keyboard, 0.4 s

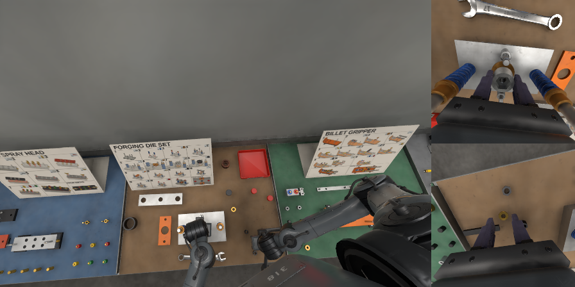R 194 954 -92, 0 100 0, -100 0 -7, 38. L -65 925 -45, 0 100 0, -100 0 2, 44. Base. Head -29 69. Camera 995, 0 93 36, 100 0 0

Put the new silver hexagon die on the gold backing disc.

L> f13 x14
